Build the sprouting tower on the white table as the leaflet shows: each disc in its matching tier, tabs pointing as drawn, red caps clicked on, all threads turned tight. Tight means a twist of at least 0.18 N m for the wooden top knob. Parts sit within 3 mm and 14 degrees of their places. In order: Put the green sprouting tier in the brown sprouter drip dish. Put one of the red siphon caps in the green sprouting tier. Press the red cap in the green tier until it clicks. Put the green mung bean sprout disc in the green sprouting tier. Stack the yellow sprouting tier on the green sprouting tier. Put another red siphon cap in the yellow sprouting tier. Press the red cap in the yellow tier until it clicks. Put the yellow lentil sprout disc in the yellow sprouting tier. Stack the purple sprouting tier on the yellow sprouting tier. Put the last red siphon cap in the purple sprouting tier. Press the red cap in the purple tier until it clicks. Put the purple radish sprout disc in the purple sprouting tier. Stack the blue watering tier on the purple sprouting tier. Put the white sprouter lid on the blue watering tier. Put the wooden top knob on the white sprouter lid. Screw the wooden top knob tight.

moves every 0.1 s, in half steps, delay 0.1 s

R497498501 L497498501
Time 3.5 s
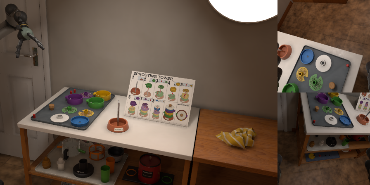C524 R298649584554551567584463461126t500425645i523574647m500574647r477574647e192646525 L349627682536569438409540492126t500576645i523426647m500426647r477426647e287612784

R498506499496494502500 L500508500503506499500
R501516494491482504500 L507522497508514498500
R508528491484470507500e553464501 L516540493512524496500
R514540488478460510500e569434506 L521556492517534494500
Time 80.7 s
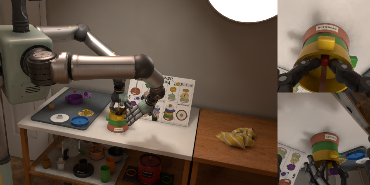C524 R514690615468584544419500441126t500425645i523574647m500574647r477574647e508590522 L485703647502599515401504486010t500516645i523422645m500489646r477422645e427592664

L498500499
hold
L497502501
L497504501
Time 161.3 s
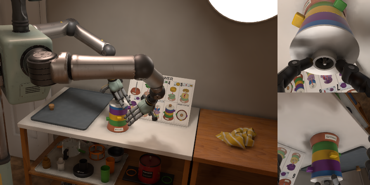C524 R514690615468584544419500441126t500425645i523574647m500574647r477574647e508590522 L484687656524595519441499581034t500528645i523415642m500476646r477411640e410590681

Lt500501500m500499500
L498494499t500501500
L496476500t500503500m500497500
L490454497t500507500i500494496m500492500r500496497
L464444486500496500500t500506500i500490494m500493500r500493495e488458504
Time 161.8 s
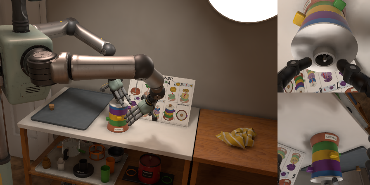C524 R515690615468584544419500441126t500425645i523574647m500574647r477574647e508590522 L483684656524595519441499581038t500530645i523415642m500474646r477411640e410589681

L434450477499492502500t500504500i500487491e479444508
L409478497496480502500i500488491r500493494e465456516
L392506524494468506500r500495495e453470523
L387526544493460508500e440494534
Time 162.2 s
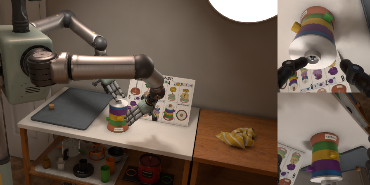C524 R514690615468584544419500441126t500425645i523574647m500574647r477574647e508590522 L468677654521596520433499574048t500534645i523402633m500468646r477404635e404579684

L393534550491458507500i500497497r500496497e434516537
L391538554491458507500e424524538
L391536554492460505500i500498498
L393534550492460505500i500496496r500496496
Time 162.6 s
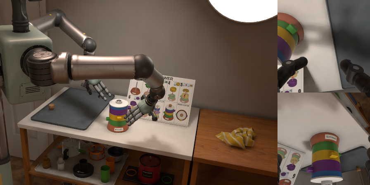C524 R514690615468584544419500441126t500425645i523574647m500574647r477574647e508590522 L445684666511598519413500550049t500534645i523401632m500468646r477402633e389580691

L390536551491458504500i500496496r500496496
L396534550491460504500i500497497
L395534551492458502500
L392536552492458502500i500498498
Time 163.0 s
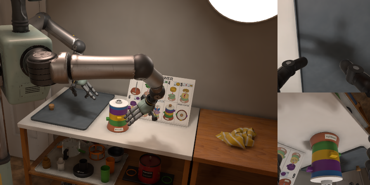C524 R514690615468584544419500441126t500425645i523574647m500574647r477574647e508590522 L422692677503599515402500521049t500534645i523401632m500468646r477402633e366586697

L393536550490460501500
L392536552491458499500
L393534550491458499500i500497498
L396534550491460499500
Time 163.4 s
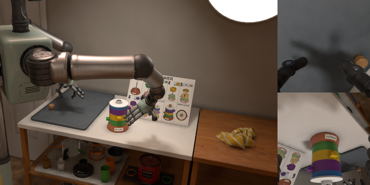C524 R514690615468584544419500441126t500425645i523574647m500574647r477574647e508590522 L399700688499600508401500490049t500534645i523402633m500468646r477402633e338593696

L396534550492460498500i500496496
L402540546492462498500i500497497
L416542539494468499500
L445544525497480498500
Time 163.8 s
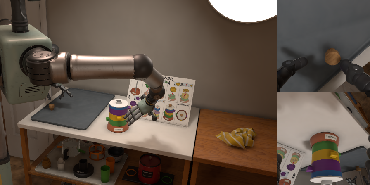C524 R514690615468584544419500441126t500425645i523574647m500574647r477574647e508590522 L377709699499600501408500462049t500534645i523398630m500468646r477402633e317597688

L475538511498492499500
L492522502500496500500
hold
L499498497503500499500
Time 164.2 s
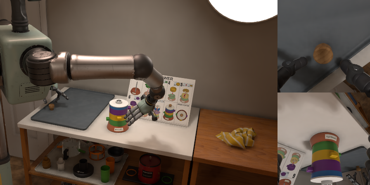C524 R514690615468584544419500441126t500425645i523574647m500574647r477574647e508590522 L372716702500600499410500455049t500534645i523398629m500468646r477402633e315597686

L499496497
hold
hold
hold
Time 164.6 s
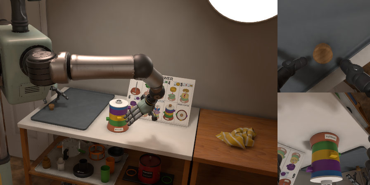C524 R514690615468584544419500441126t500425645i523574647m500574647r477574647e508590522 L372715702500600500410500456049t500534645i523398629m500468646r477402633e314598686

L502498497
L502496497
hold
hold
L499498497
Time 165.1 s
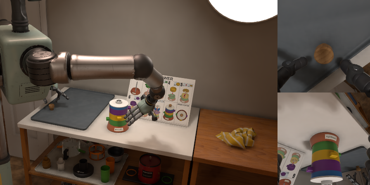C524 R514690615468584544419500441126t500425645i523574647m500574647r477574647e508590522 L372715702500600500410500456049t500534645i523398629m500468646r477402633e315597686

hold
L499508497
L498526499
L498536499
L501534498
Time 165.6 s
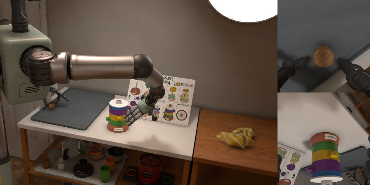C524 R514690615468584544419500441126t500425645i523574647m500574647r477574647e508590522 L372719702500600500410500456049t500534645i523398629m500468646r477402633e316598687

L499522497
L499508497
hold
hold
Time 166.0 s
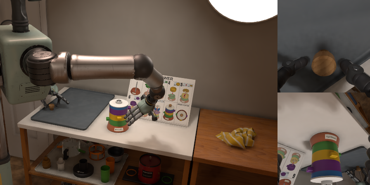C524 R514690615468584544419500441126t500425645i523574647m500574647r477574647e508590522 L372724702500600500410500456049t500534645i523398629m500468646r477402633e320598689

hold
Lt500497500m500503500
Lt500493500m500506500
Lt500490500m500509500
hold
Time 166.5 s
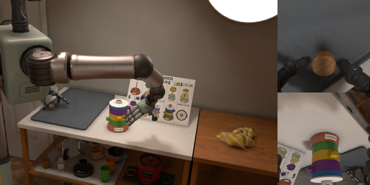C524 R514690615468584544419500441126t500425645i523574647m500574647r477574647e508590522 L372724702500600500410500456042t500531645i523398629m500471646r477402633e320598689

Lt500497499i500501501m500505499r500497497
Lt500500501i500499500m500500501r500496496
Lt500497499i500500501m500504499
Lt500492498i500505504m500511497r500498498
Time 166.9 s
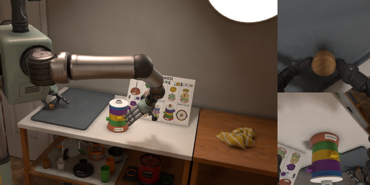C524 R514690615468584544419500441126t500425645i523574647m500574647r477574647e508590522 L372724702500600500410500456034t500527645i523397629m500475646r477402633e320598689

Lt500487496i500507506m500519494r500502501
Li500506505m500518494r500504503
L499486497t500487496i500506505m500518494r500505503
L499464497i500506505r500503502
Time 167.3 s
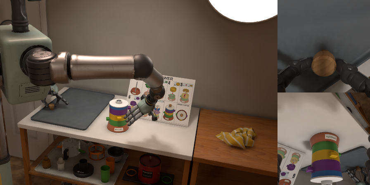C524 R514690615468584544419500441126t500425645i523574647m500574647r477574647e508590522 L372723702500600500410500456029t500525644i523403634m500478646r477408638e320598689

L503444495i500507505r500501501
L509432493i500506504
L530432485
L560440473499498502500i500503502r500499499
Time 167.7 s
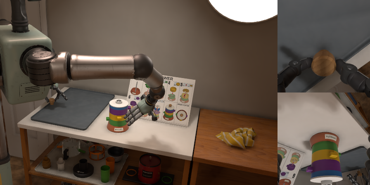C524 R514690615468584544419500441126t500425645i523574647m500574647r477574647e508590522 L374711701501600501410501455029t500524644i523411640m500477646r477411640e314597686

L584452464499496502500i500504502
L599458459
L600464457500496500500
L602464454500496500500i500503502r500497498
